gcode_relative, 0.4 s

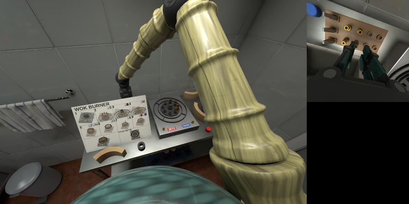R 729 90 111, -1 0 -100, 12 -99 0, 23. Base. Camera 132 -12 679, 71 -11 -69, -16 -99 0

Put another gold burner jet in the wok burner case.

G91 G1 X-0.5 Y5.9 Z-12.3
